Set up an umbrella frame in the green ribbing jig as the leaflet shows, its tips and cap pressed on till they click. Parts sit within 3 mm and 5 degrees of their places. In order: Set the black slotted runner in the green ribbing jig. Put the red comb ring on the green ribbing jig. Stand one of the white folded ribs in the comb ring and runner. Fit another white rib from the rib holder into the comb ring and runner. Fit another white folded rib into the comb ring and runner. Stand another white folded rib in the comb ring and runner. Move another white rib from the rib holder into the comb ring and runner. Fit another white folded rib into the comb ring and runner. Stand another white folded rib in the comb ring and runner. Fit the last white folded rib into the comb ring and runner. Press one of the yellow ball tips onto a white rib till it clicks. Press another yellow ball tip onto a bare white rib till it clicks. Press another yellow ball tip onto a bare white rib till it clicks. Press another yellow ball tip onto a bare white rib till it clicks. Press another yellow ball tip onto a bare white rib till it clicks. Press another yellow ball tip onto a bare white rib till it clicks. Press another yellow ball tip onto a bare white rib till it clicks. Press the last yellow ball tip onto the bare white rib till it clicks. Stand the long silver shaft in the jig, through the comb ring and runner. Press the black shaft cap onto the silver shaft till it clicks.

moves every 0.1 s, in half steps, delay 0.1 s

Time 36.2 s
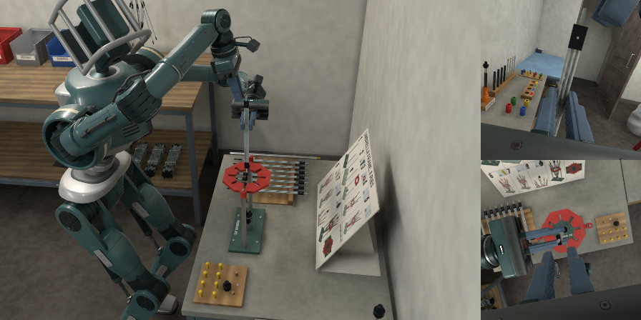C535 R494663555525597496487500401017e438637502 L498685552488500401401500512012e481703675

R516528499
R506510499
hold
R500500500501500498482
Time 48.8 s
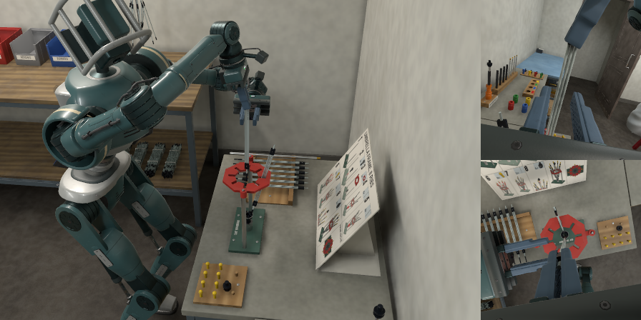C535 R500670553525597497487500401003e440640501 L500685562488500401401500512026e477709679

R498514499 L561530603523472516500
R496542499 L576546582531462522500
R493564500501500498500 L579562562534458527500
R494568501 L569578548534454527500
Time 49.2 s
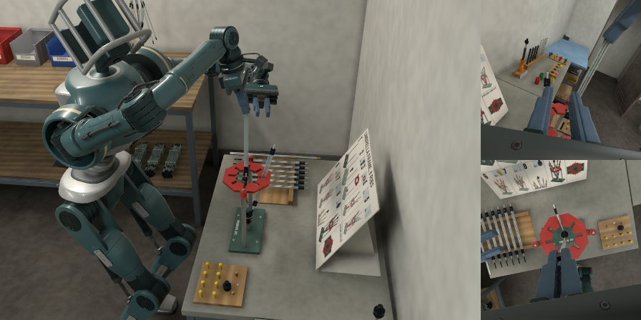C535 R499675553525597497487500401003e440642500 L514693582509517402402487489021e466701695

R494568501 L558590539537454527500
R493568503 L547598534537454527500
R492568501 L542604530536454529500
R492566501 L537608527534454527500
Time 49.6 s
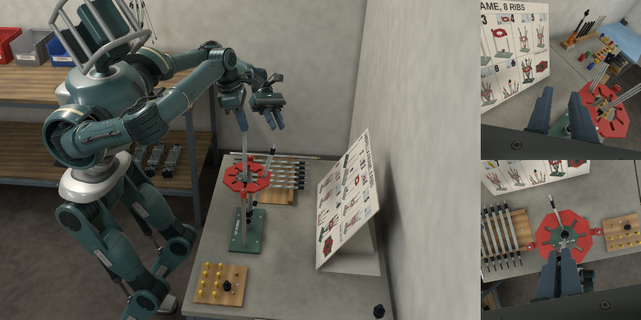C535 R498690554526597497487500401003e441648495 L525712591533545417415476453021e465692698

R493560500503500500500 L534610527534452527500
R496550499 L532610528536452526500
R497532500 L531612529537452527500e540518452
R499514502 L529610528536454529500e543518444
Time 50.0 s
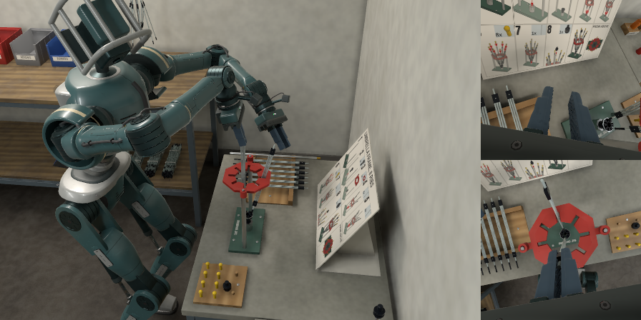C535 R496702554526596498487502401003e442653492 L532735596545571446442478422021e470694693

L526608529534454527500e542520439
L523610529537454527500
L520598527534458525500
L515576521526466519500
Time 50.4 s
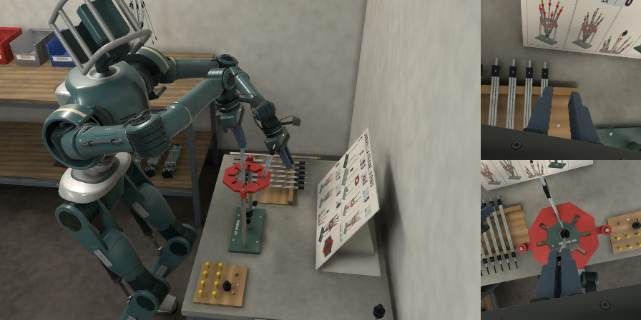C535 R496702554526596498487501401003e442654492 L537755602543588477470489405021e479698680

L509550514516478512500
L505522506508490506500
hold
hold
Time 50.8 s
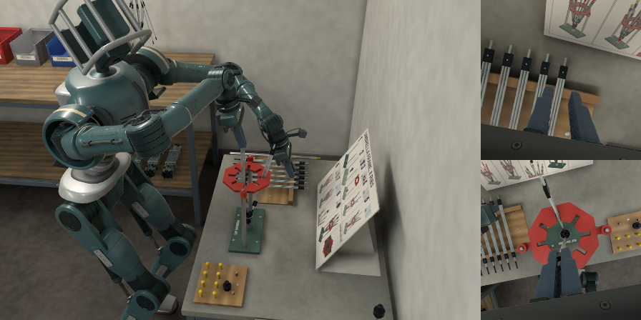C535 R496702554526596498487501401003e442654492 L540767605536593496488500401021e483702671

L498500499
R500504500 L493506500501500506500
R498512499 L483518503502500518500
R497518498 L470532503504500532500
R498520499 L459544505506500544500
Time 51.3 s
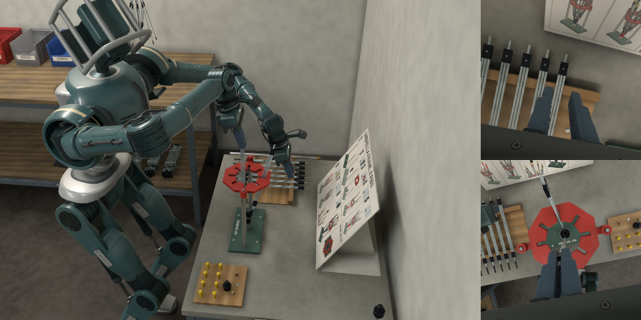C535 R496703554526597498487501401003e443654492 L538768605530595497488500401021e483702670

R500514500 L460550503506500544500
R500508500 L473552503505500531500
L484546501503500517500
R500500500 L493532500
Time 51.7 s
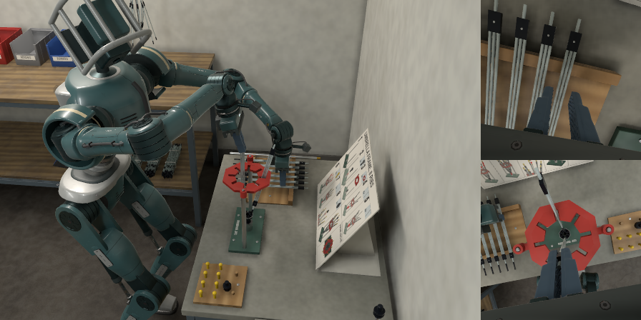C535 R496706554526596498487501401003e443656491 L531778606503600500488501401021e485706663

L498518499
hold
L502502501
hold
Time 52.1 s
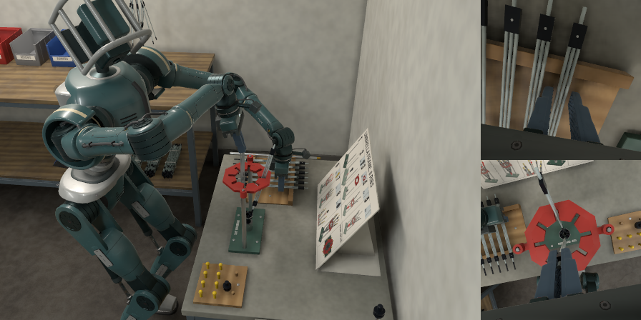C535 R496707554526597498487501401003e443656491 L530783606500600500488501401021e485708661

hold
hold
R489500502499500494500e494490495 L500500500500500500479
R478500504498498489500e487486491
R466500505499500484500
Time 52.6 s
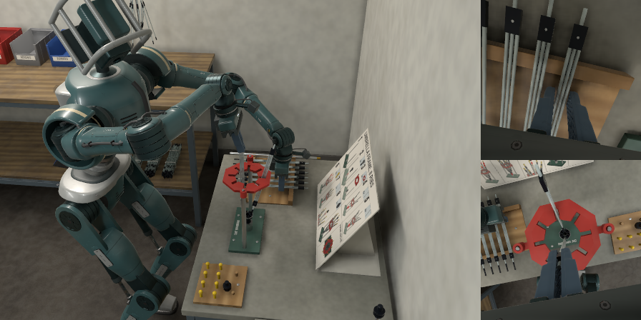C535 R495706554529596497487501401003e442655491 L530783606500600500488501401013e484708661

R459502505498500482500
R456504506497500480500
R458506507497500480500
R464506506497500483500
